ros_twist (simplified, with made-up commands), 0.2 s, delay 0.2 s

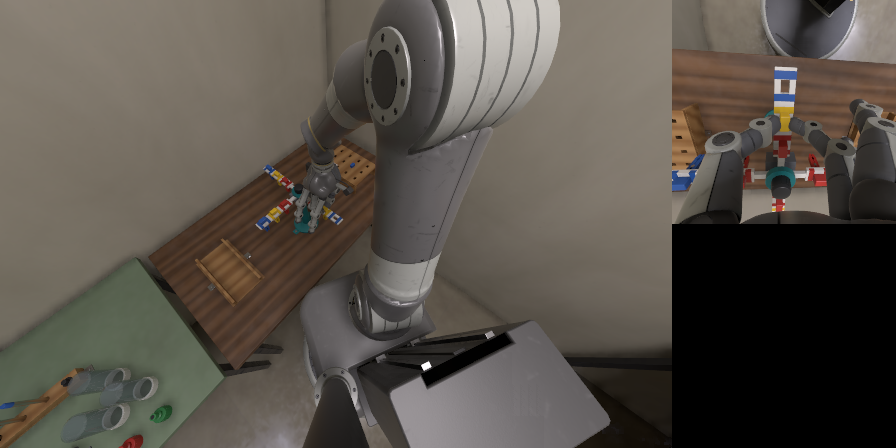R 425 13 240, -6 4 -100, -47 88 7, 7, tips 0 -16 175, 30 95 177, 0 15 177, -30 94 176. Base. Camera 3 133 869, 47 -18 -86, -36 -93 0

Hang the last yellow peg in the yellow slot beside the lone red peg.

twist: {linear: {x: 0.000, y: 0.000, z: 0.000}, angular: {x: 0.00, y: 0.00, z: 0.00}}
gripper: {position: 0.008}
thumb: {thumb_x: 0.000, thumb_y: -0.059, thumb_z: 0.023}
index: {index_x: 0.000, index_y: 0.000, index_z: 0.000}
middle: {middle_x: 0.000, middle_y: 0.091, middle_z: 0.036}
ring: {ring_x: 0.000, ring_y: 0.000, ring_z: 0.000}
cmd_vel: {linear: {x: 0.000, y: 0.000}, angular: {z: 0.00}}
